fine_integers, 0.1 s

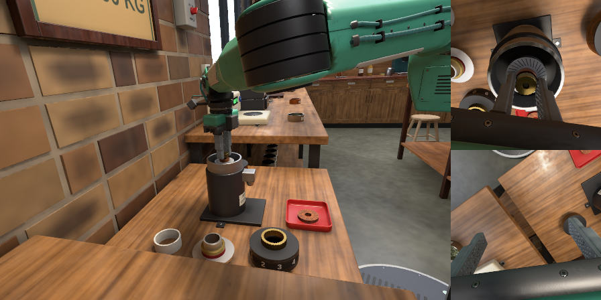R 424 19 467, 0 0 -100, 0 100 0, 110. L 547 375 195, 0 0 -100, 6 -100 0, 27. Camera 119 901 429, 59 -74 -32, -79 -61 -6
42360,1914,46692,-5,-31392,15,11000,54655,37486,19492,31382,882,39,2655

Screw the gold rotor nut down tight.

42367,1941,46686,-7,-31400,2,11000,54684,37490,19482,31372,899,25,3755
